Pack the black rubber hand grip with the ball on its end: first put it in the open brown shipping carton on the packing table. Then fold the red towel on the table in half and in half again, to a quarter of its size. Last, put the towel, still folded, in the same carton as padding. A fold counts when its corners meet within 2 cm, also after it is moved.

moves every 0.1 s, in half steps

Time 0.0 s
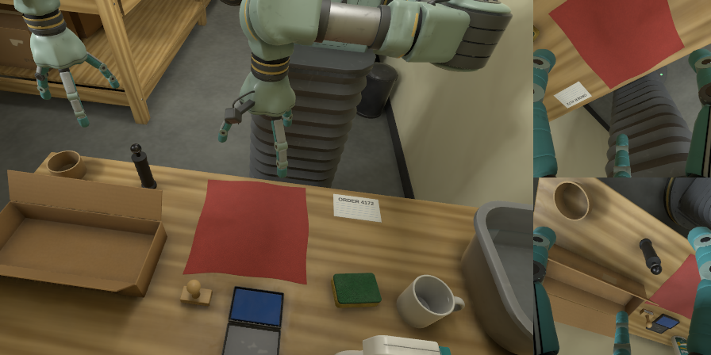C549 R404603392500600500599500490142t500418647i571541647m429541647e396529461 L504600362500600500400500510142t500582647i571459647m429459647e575544366

R503496503t500501500i499500500m501500500 L503498503
R510496500t500509500i492496500m508496500
R519496498t500512500i490494500m510494500
R523496497t500511500i491494500m509494500
Rt500508499i491495499m509495499
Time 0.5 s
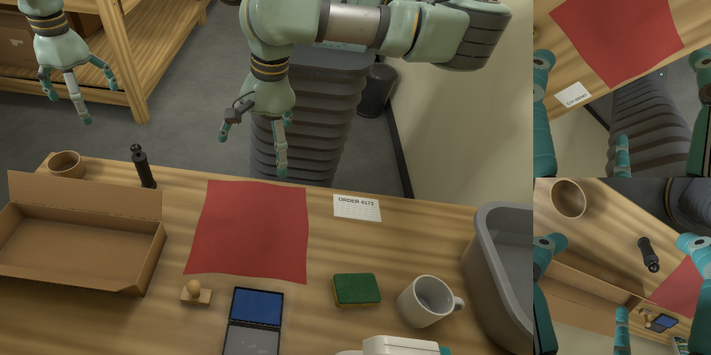C549 R406603391500600500599500490122t500431647i560534647m440534647e397529460 L505600362500600500400500510142t500582647i571459647m429459647e575544366

Rt500506500i491495500m509495500
Rt500505500i491495500m509495500
Rt500506500i490494500m510494500 L502496502
Rt500507500i490494500m510494500
Rt500508500i490494500m510494500
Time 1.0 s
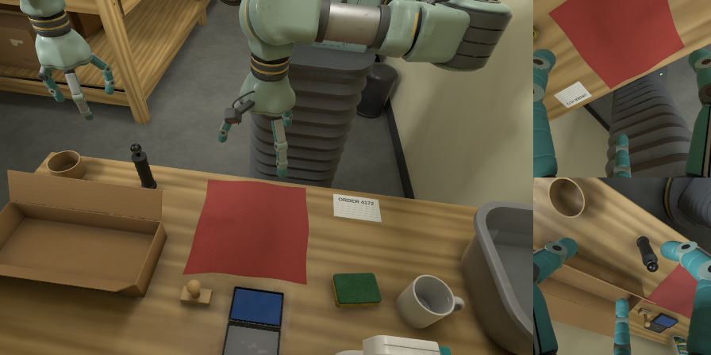C549 R406603391500600500599500490093t500441647i545526647m455526647e397529460 L504600362500600500400500510142t500582647i571459647m429459647e575544366

Rt500508500i490494500m510494500
R503496503t500508500i490494500m510494500
R505494505t500508500i491495500m509495500
Rt500508500i495497500m505497500
Rt500511500i497498500m503498500
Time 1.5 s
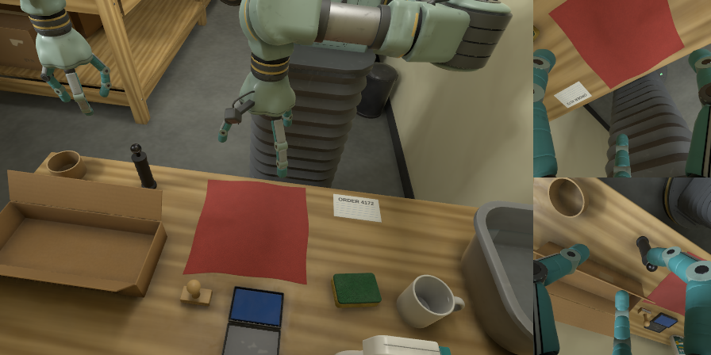C549 R407603391500600500599500490066t500454647i533519647m467519647e397528460 L504600362500600500400500510142t500582647i571459647m429459647e575544366

Rt500502500i496498499m504498499
R503496503t500511498i484491495m516491495
Rt500505500i499500500m501500500
Rt500511498i492495498m508495498
R501496504t500500501i508504502m492504502
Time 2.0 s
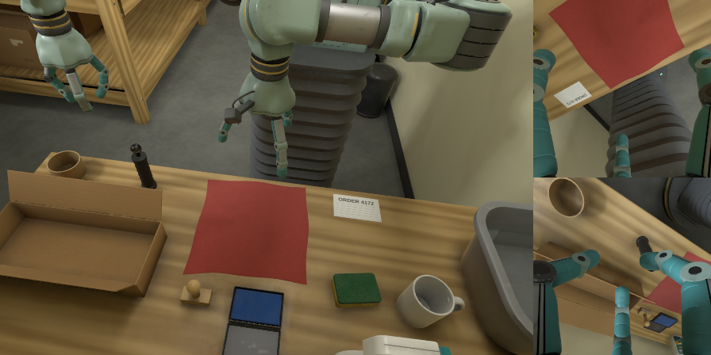C549 R407603391500600500599500490045t500466646i525514645m475514645e397528460 L504600362500600500400500510142t500582647i571459647m429459647e575544366

R501496506
R498498510
R495498515500498500500
R492500519
R489502524498496500500
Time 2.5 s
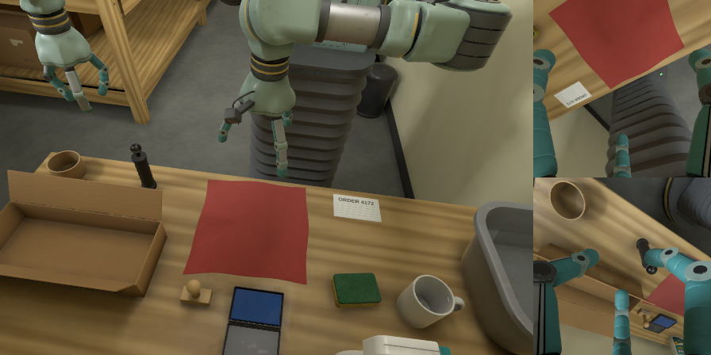C549 R405603393500600500600500491057t500463647i532518647m468518647e396529462 L504600362500600500400500510142t500582647i571459647m429459647e575544366

R488504526498496498500
R489508530498494498500e490528526
R489510530501492496500e491530525
R491514533501490496500e490536528
R495518532499490494500e490542526
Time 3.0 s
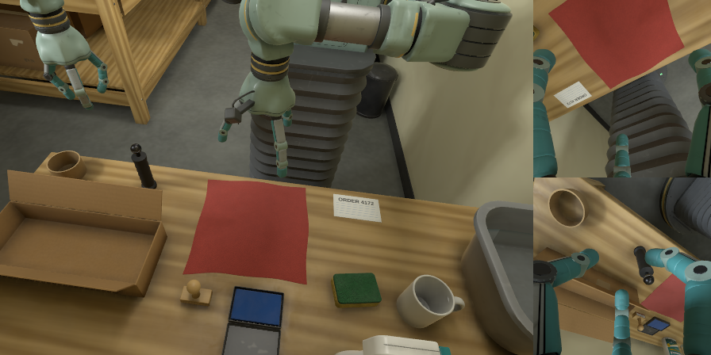C549 R403606399503600500600497496057t500463647i532518647m468518647e395535468 L504600362500600500400500510142t500582647i571459647m429459647e575544366

R500520529499488494500e489550524
R507524526499484494500e489550520
R512526521499480494500e489558514
R517528516499478494500e490560510
R525530509498476491500e490566498
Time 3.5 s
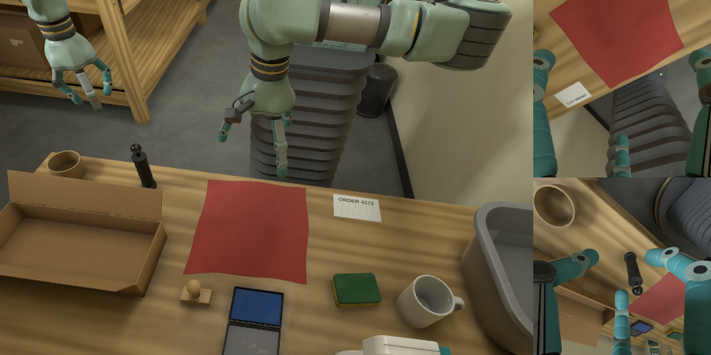C549 R404611402508600499599492508057t500463647i532518647m468518647e393544473 L504600362500600500400500510142t500582647i571459647m429459647e575544366

R530530503498472491500e491566494
R534528493497470493500e491566486
R539524488497466495500e491564474
R543520481497464495500
R546516477497462497500
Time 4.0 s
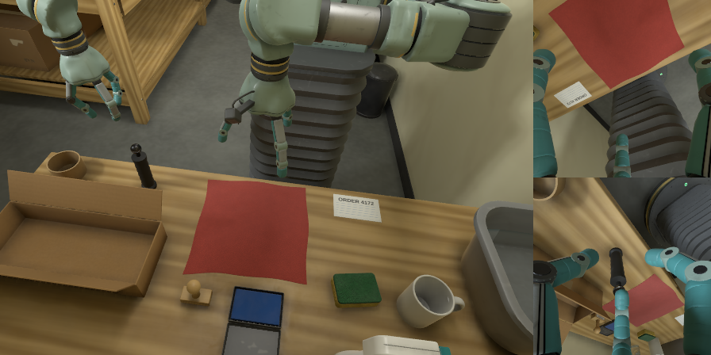C549 R411617400513599500594487531057t500463647i532518647m468518647e391556471 L504600362500600500400500510142t500582647i571459647m429459647e575544366

R547512471496462499500e498550452 Le495502503
R546506469496462501500e499540449
R547498465495460503500e500530443
R547494463497460505500e502522435
R542490466497462505500e503512439
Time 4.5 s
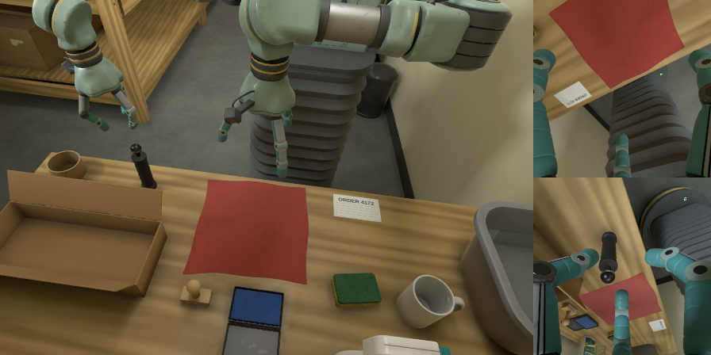C549 R420618393512599501583489555057t500463647i532518647m468518647e391564461 L504600362500600500400500510142t500582647i571459647m429459647e575544366

R538486467496464507500e504506444
R533482470496466507500e505500448
R531480472496470509500e508498446
R526480475496472509500e506492454
R523480478498476510500
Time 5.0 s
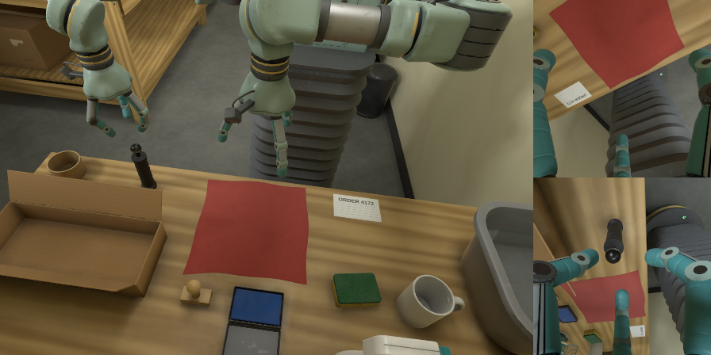C549 R426615387506600501568495573057t500463647i532518647m468518647e392564451 L504600362500600500400500510142t500582647i571459647m429459647e575544366

R518480482498478510500
R516482485498482508500
R513484488499486506500e503488476
R510488492499490506500
R507488495499492504500
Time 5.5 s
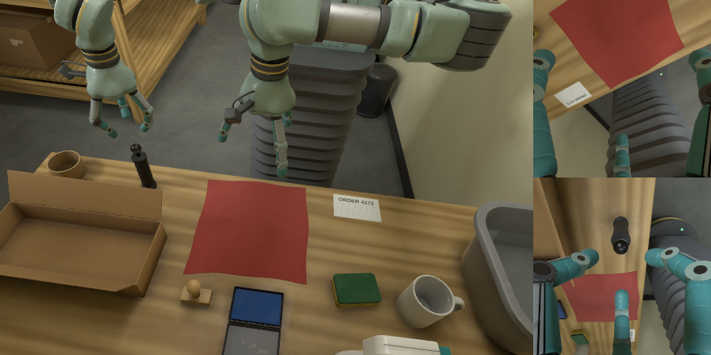C549 R428613384501600500560499580057t500463647i532518647m468518647e393562445 L504600362500600500400500510142t500582647i571459647m429459647e575544366

hold
hold
hold
R502522502t500502500i499500500m501500500
R503548503t500506500i496498500m504498500
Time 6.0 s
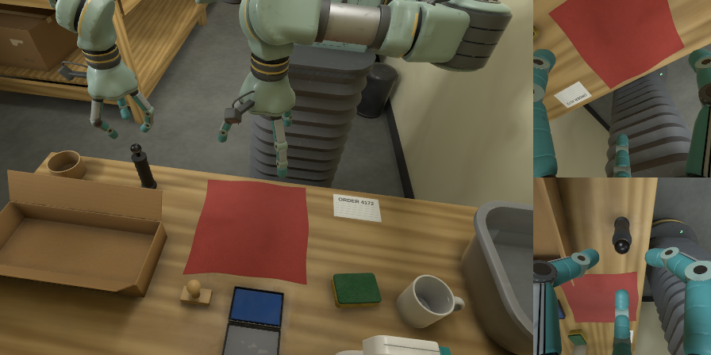C549 R428614384500600500559500581056t500464647i532518647m468518647e394562444 L504600362500600500400500510142t500582647i571459647m429459647e575544366

R503578503
R503592503t500501500i499499500m501499500
R502588502t500507498i491495498m509495498
R501572504t500501500i498499500m502499500
R502544502t500506498i493496498m507496498
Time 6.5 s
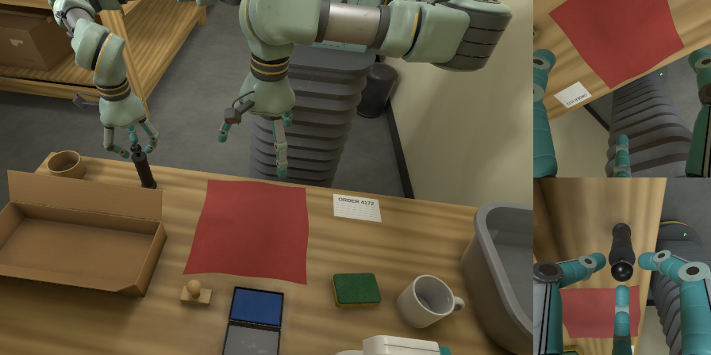C549 R428631384500600501559499581041t500471646i525514646m475514646e394567445 L504600362500600500400500510142t500582647i571459647m429459647e575544366

Rt500498501i502501501m498501501
hold
hold
R503496503
Rt500499500
Rt500505500i496498500m504498500
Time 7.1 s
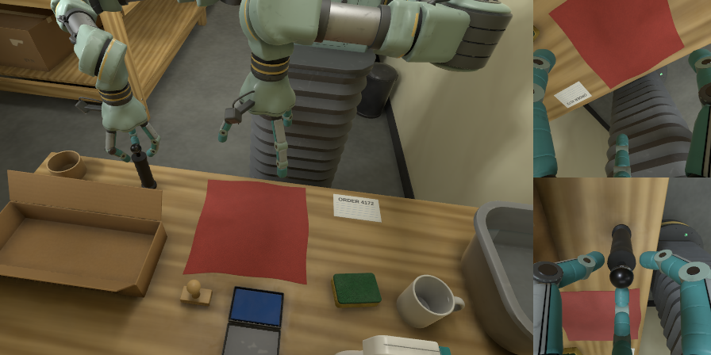C549 R428633384500600500559500581045t500469647i526515647m474515647e394568445 L504600362500600500400500510142t500582647i571459647m429459647e575544366

hold
Rt500505500i496498500m504498500
Rt500505500i496498500m504498500
Rt500505500i496498500m504498500
Rt500505500i496497500m504497500
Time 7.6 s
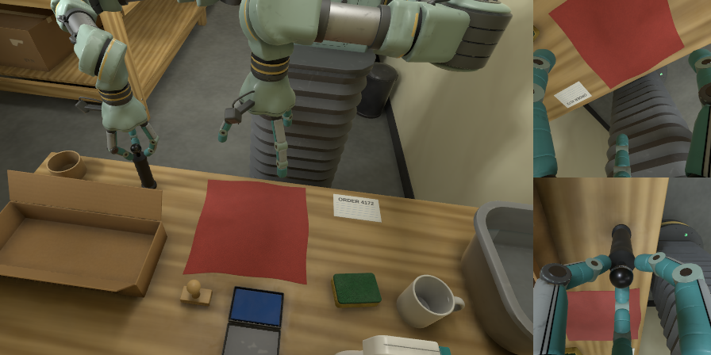C549 R428633384500600500559500581029t500478647i520512647m480512647e394568445 L504600362500600500400500510142t500582647i571459647m429459647e575544366

Rt500505500i496497500m504497500
Rt500505500i496497500m504497500
Rt500505500i495498500m505498500
Rt500506500i495498500m505498500
Rt500506500i495497500m505498500
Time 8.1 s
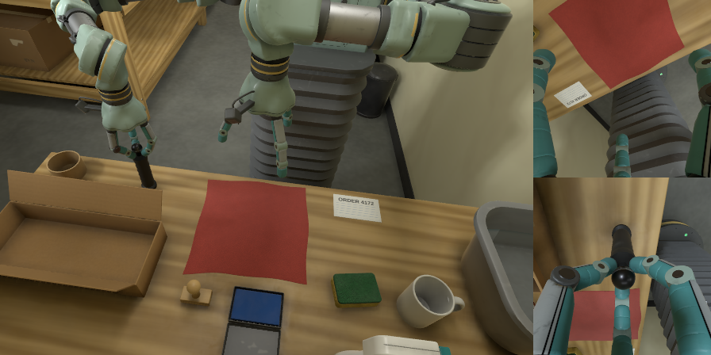C549 R428633384500600500559500581017t500485647i515509647m485509647e394568445 L504600362500600500400500510142t500582647i571459647m429459647e575544366

Rt500502499i498498499m502499499
Rt500504497i493496496m506496496
Rt500507495i489494493m510493493
Rt500509495i488493493m511493493
Ri490494494m510494495
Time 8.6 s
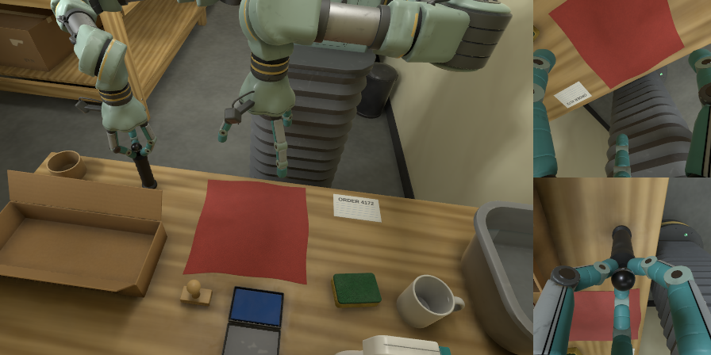C549 R428633384500600500559500581013t500487646i513508646m487507645e394568445 L504600362500600500400500510142t500582647i571459647m429459647e575544366

Rm510495496
hold
Rm510495495
hold
R502492502
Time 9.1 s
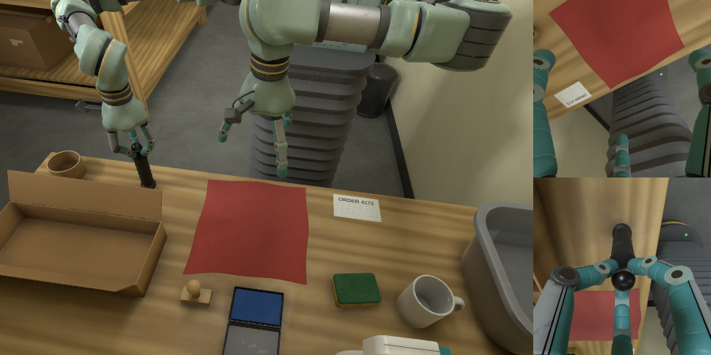C549 R428633384500600500559500581013t500487646i513508646m487507646e394568445 L504600362500600500400500510142t500582647i571459647m429459647e575544366

R502476502
R502452500
R499420496499500504500
R495400493501500506500
R497418493501500506500
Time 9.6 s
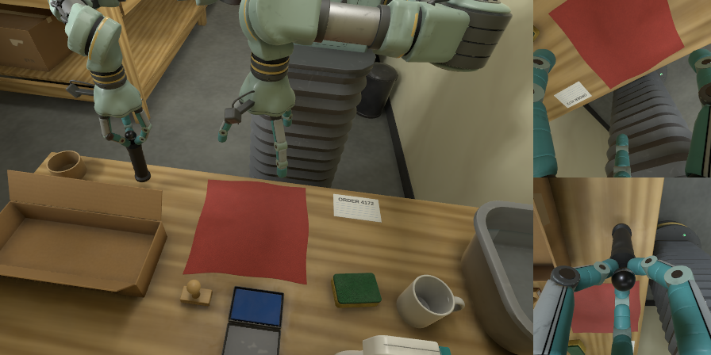C549 R427621383498600500559501581013t500487646i513508646m487507646e394565444 L504600362500600500400500510142t500582647i571459647m429459647e575544366

R498450498 L503498503
R502480500
hold
hold
hold
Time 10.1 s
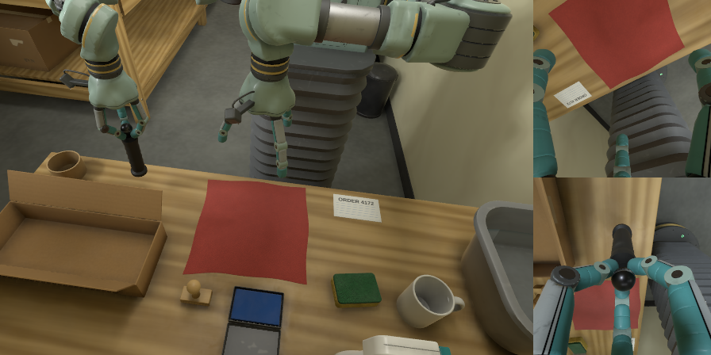C549 R427617382497600501559501581013t500487646i513508646m487507646e394563443 L504600362500600500400500510142t500582647i571459647m429459647e575544366

R496456491501500506500 Lt500492500i493504500m507504500
R486416479501500515500 Lt500488500i489506500m511506500
R474388461502500521500 Lt500489500i490506500m510506500
R464388449503500525500 Lt500491500i491505500m509505500
R451406432505500526500e530428431 Lt500494500i490506500m510506500
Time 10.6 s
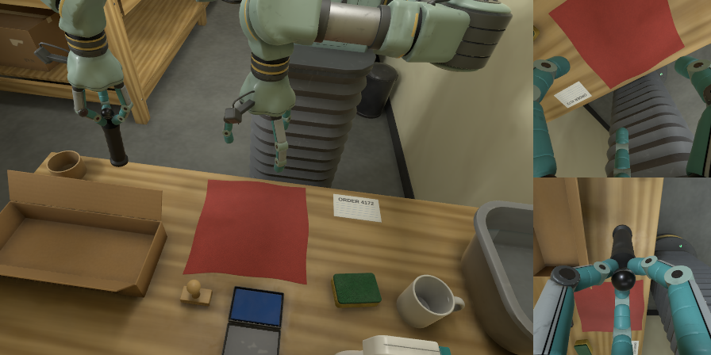C549 R422601376486599502558507581013t500487646i513508646m487507646e396557436 L505600362500600500400500510118t500567647i558467647m442467647e575544366

R440426417505500526500e533426434 Lt500495500i490506500m510506500
R430450407503500525500e540428429 Lt500495500i491505500m509505500
R423468401503500525500 Lt500493500i490506500m510506500
R421480401501500525500 Lt500492500i490506500m510506500
R422488399501500525500 Lt500492500i490506500m510506500
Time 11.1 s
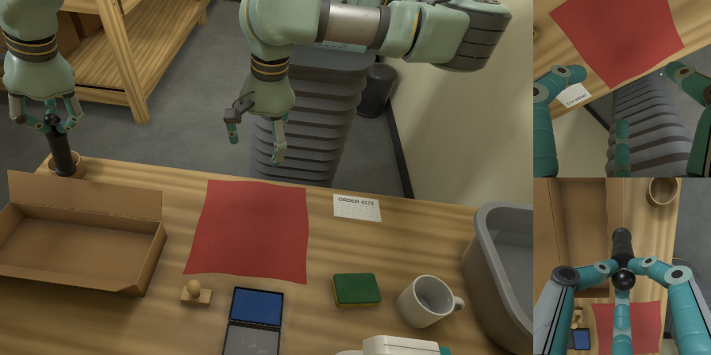C549 R408593358472596504557513581013t500487646i513508646m487507646e404544423 L504600362500600500400500510091t500558647i544475647m456475647e575544366

R423502401500500527500e556492414 Lt500492500i490506500m510506500
R429524405500500527500e561506411 Lt500491500i490506500m510506500
R440558419500500527500 Lt500492500i489506500m511506500
R454590437501498525500 Lt500489500i489506500m511506500
R469614456501498523500e537566443 Lt500488500i495503500m505503500
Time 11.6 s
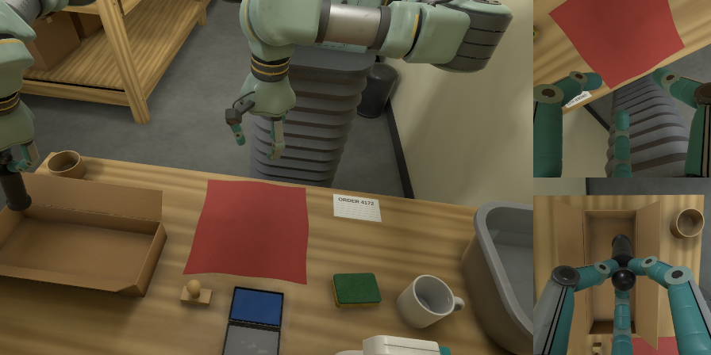C549 R393602338454589506554522581012t500487646i513508646m488507645e414545407 L505600362500600500400500510055t500543647i527484647m473484647e575544366

R476626468501498523500e535572450 Lt500488500i495503500m505503500
R483630476500500520500e535582454 Lt500487500
R486628479500500518500e540588458 Lt500496499i493504498m507504498
R493616486 Lt500487495i481511492m519511492
R502602492t500506497i491492495 Lt500496499i496502499m504502499
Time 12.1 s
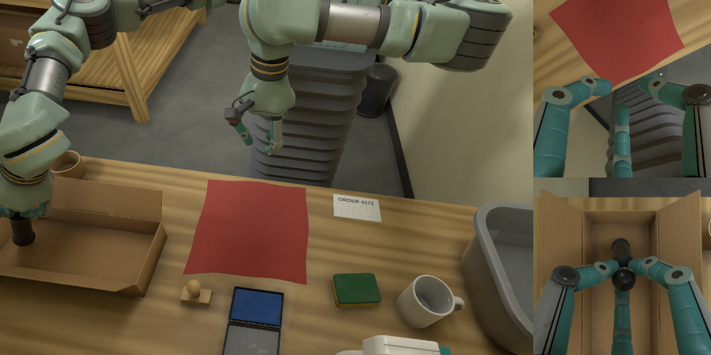C549 R388628333444582507550528582012t500487645i513508646m488507645e420561399 L504600362500600500400500510024t500526644i515492643m485492643e575544366

R517578498499498496500 Lt500489497i490506496m510506496
R535554499496498489500 Lt500503503i510494504m490494504
R547538500496500483500 Lt500503502
R551536501496500479500t500506498i491496496m504498499
R551540499497500477500i491498496
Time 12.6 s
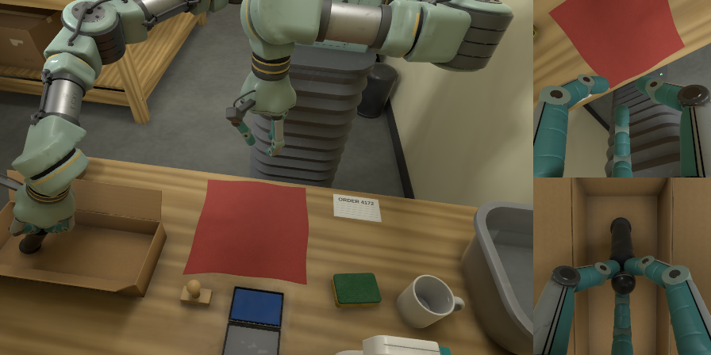C549 R396638332451587505552525581009t500489645i512505645m488507646e422568397 L505600362500600500400500510036t500526647i522487647m478487647e575544366

R549544499499500475500t500505498m507495496
R548548498500500473500i493498497m510493494
R545550500498500473500
R542552503498500471500t500502500i495499499m513491491
R540554505498500471500i496501500
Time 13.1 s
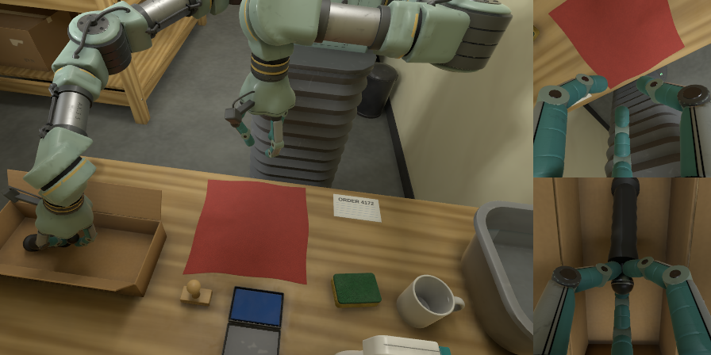C549 R405648330465594503555518581012t500490644i510504643m481511650e423573397 L505600362500600500400500510038t500527647i523487647m477487647e575544366

R534558503499500469500t500501501i496502501m517489489
R528562502497500469500i495504501m519489488
R522560503497502469500
R518552504496500472500
R511534505t499503499i494501499m521491489
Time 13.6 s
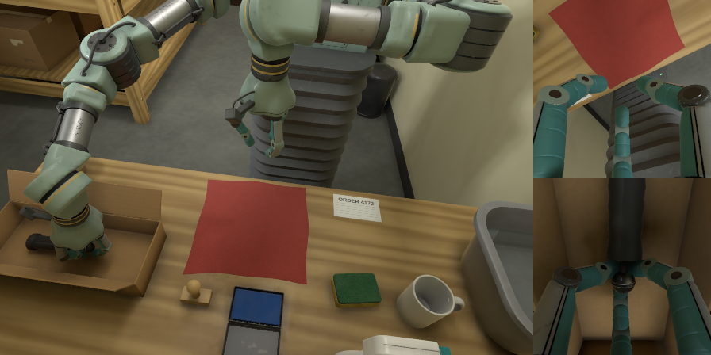C549 R410659330482598502558509581012t500488646i511509645m486506646e426581397 L505600362500600500400500510038t500527647i523487647m477487647e575544366

R507512504498500489500t499504498i493498497m516494491
Rt500505497i495493496m503499499
R505494505t500502499i498495499m499501502
Rt500500501i501497500m496503503
Rt500495502i506502503m497503505
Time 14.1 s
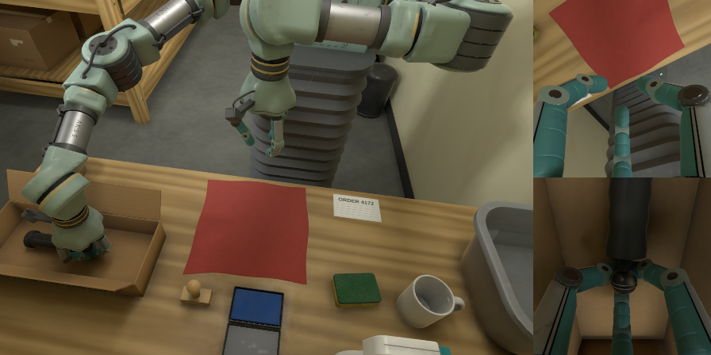C549 R411662330486599502558507581003t500490645i508506644m493504643e426582397 L505600362500600500400500510038t500527647i523487647m477487647e575544366

Rm498502504
Rm500500502
Rm503498501 L503496505
Rm504497500 L505496505
Rm505497500
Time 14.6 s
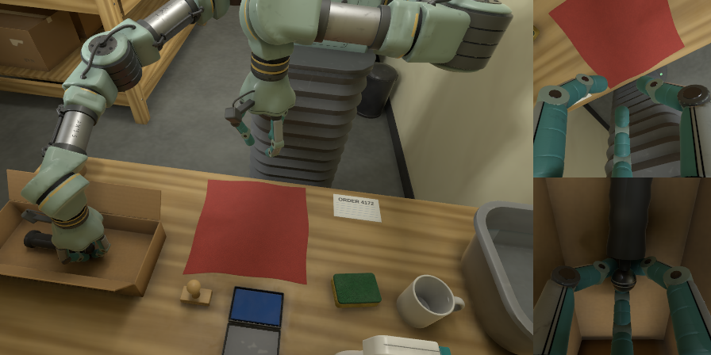C549 R411662330486599502558507581009t500486646i513508647m492504647e426582397 L505600362500600500400500510038t500527647i523487647m477487647e575544366

Rt500502499i497497498m503498497
Rt500506498i492495496m507496495
Rt500504499i495497498m504498497
Rt500503499i496498498m504498498
Rt500501499i499499499m501499499
Rt500499500i501500500m499500500
Rt500498500i502501500m498501500
Rt500496500i503502500m497502500
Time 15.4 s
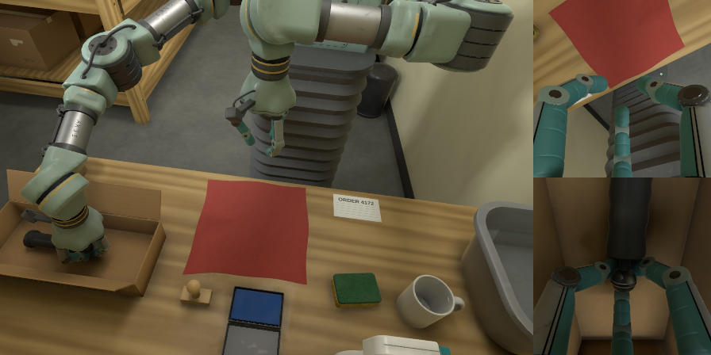C549 R411662330486599502558507581006t500487646i512507646m494503646e426582397 L505600362500600500400500510038t500527647i523487647m477487647e575544366

Rt500496500i504502500m496502500
Rt500492500i507504500m489506500
Rt500489501i511506501m484510501
Rm483510501
Rm486508500
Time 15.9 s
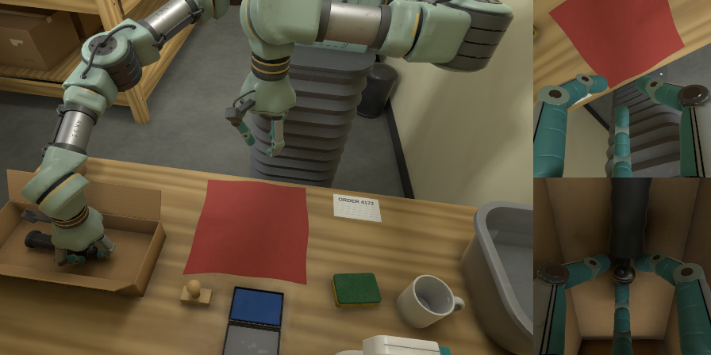C549 R411662330486599502558507581034t500475647i522513646m479512646e426582397 L505600362500600500400500510038t500527647i523487647m477487647e575544366

Rt500498500i501501500m495503500
Rm501500500
Rm504498500
hold
hold
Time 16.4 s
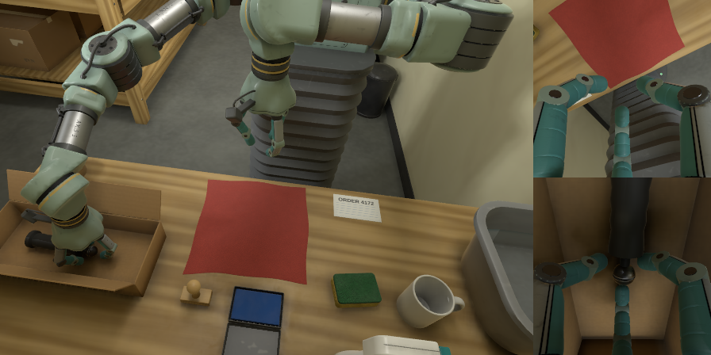C549 R411662330486599502558507581038t500473647i524514646m476514646e426582397 L505600362500600500400500510038t500527647i523487647m477487647e575544366

hold
hold
hold
R505496505
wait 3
R503474505 L509504506500492500500
R503452505 L514512511500482500500
R505420503 L521524517500468500500
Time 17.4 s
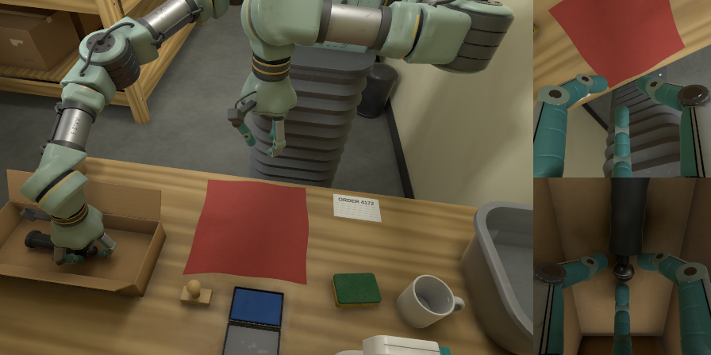C549 R411659330486599502558507581038t500473647i524514646m477514646e425580398 L505601363500600500400500506038t500527647i523487647m477487647e576545366

R509400504 L526532522500460500500
R516384503 L531538525500454500500
R523378505 L533540526500452500500
R538382514500498500500 L533540526500450500500
R554390526500496498500 L531540527500450500500
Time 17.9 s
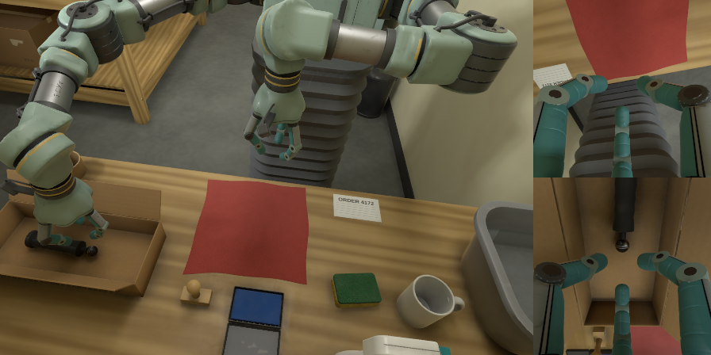C549 R414637331486599501558507581038t500473647i524514646m477513646e419568400 L511609367500600501403500475038t500527647i523487647m477487647e581552364

R568410546500494498500 L531540525500450500500
R578430562501492496500 L531540527500450500500
R586450576501490496500 L533540528500450500500
R589460581501490494500 L533540526500450500500e525554499
R592466584501490494500 L533540526500450500500e524558501
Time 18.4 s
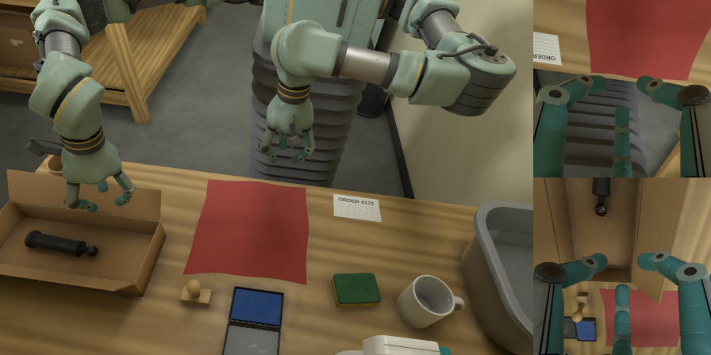C549 R429623342488599500554506584038t500473647i524514646m477513646e411560408 L517618372500600500418500443038t500527647i523487647m477487647e587562363

R592468584501490494500 L531540525500450500500
R592472584501488494500 L531540525500450500500
R592480586501488494500 L531540525500450500500
R592492586501488494500 L533540526500450500500
R592506586501490494500 L533540526500450500500
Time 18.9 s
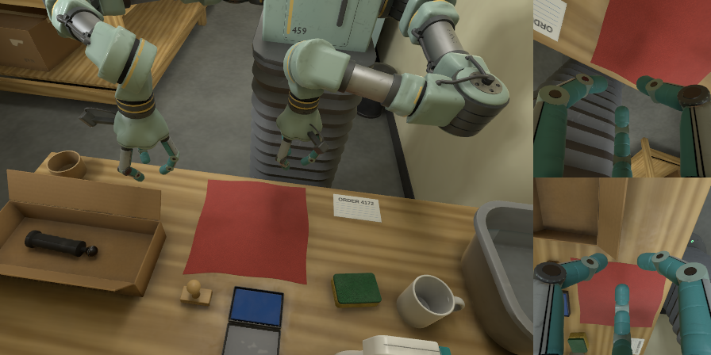C549 R446619357491600500548505588038t500473647i524514646m477513646e407558414 L522626376500600501441500420038t500527647i523487647m477486647e592573364

R588524583501490494500 L531540525498450500500
R587538579501488494500 L532540523498450500500
R584552576502488492500 L528542522500450500500
R580562573502488492500 L524548520500450500500
R573572569501490494500 L517554514500450500500
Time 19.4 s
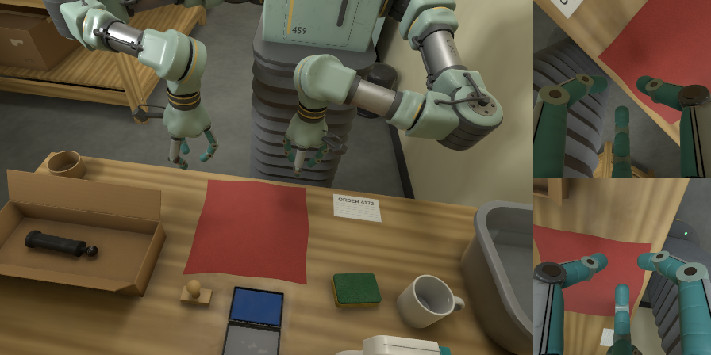C549 R465627375496600500540502592038t500473647i524514646m477513646e408565413 L529635381500600500476500403038t500527647i523487647m477486647e597583367

R566580562501490494500 L510560510500452500500e513546513
R551592548501490494500 L505564505500452500500e508536512
R534598532501490494500 L503564503500452500500e506530510
R517592518 L502556502500458500500e504526509
R508574508498494498500 L502544502500466500500e504524509
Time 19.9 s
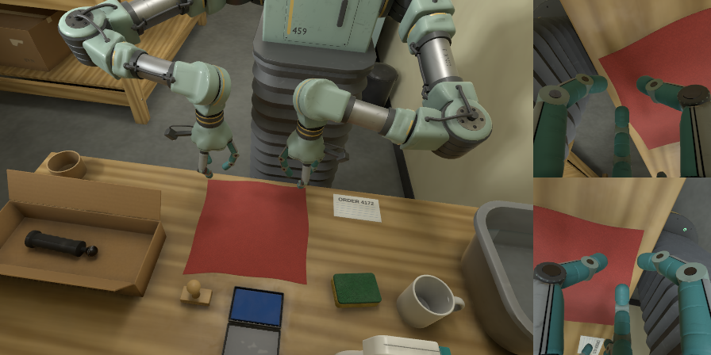C549 R475646384499600501533500594038t500473647i524514646m477513646e411578412 L530649382500600500510500401038t500527647i523486647m477486647e598591369

R505546505 L502526502500478500500e503514505
hold
L503504503
hold
hold
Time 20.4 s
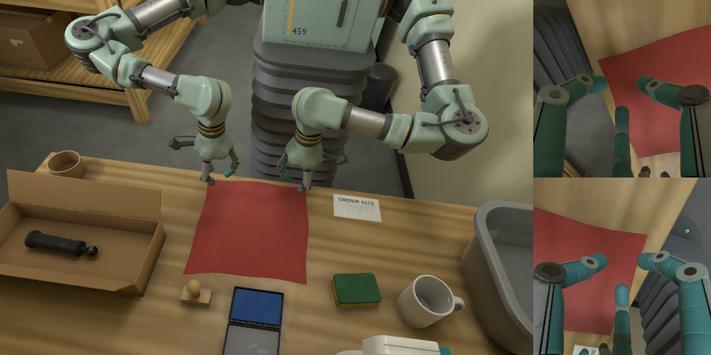C549 R475652385500600500532500595038t500473647i524514646m477513646e412582412 L530652382500600500520500402038t500527647i523486647m477486647e599593370

hold
hold
R502498500
R500498498
hold
R500498500
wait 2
R502526502 L502524500
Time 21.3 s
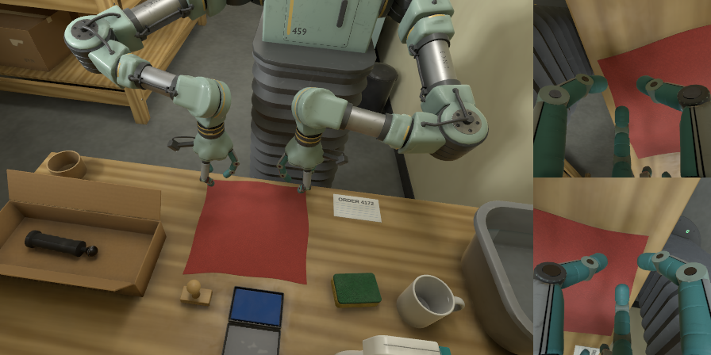C549 R475652384500600500532500595038t500473647i524514646m477513646e412582412 L530652382500600500520500402038t500527647i523486647m477486647e599593370

R500554502 L500552498e501516506
R500572502 L500570498e500524510
R500566502 L500566498
R500544502500500500500 L502544500
L502522502
